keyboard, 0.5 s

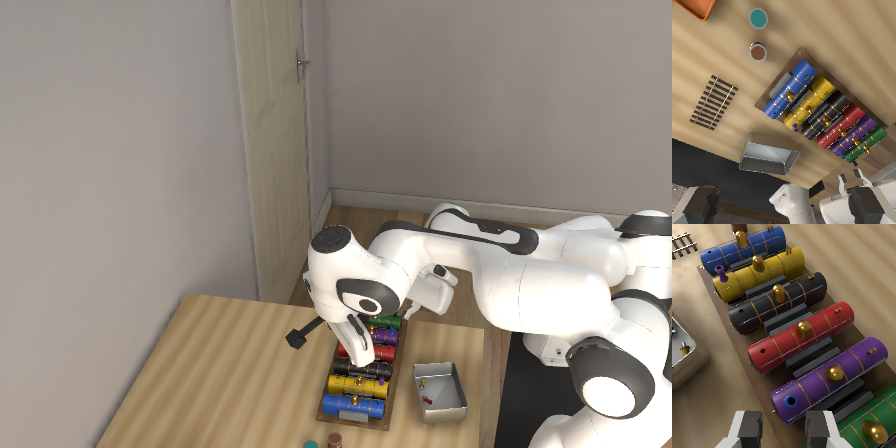R 137 1138 1323, -49 67 -56, -75 0 66, 26. L -1 959 1031, 6 98 19, -46 -14 88, 80. Camera 1248, -1 56 83, 100 2 0

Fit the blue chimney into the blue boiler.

R> a16 f41 s9 k1 x26
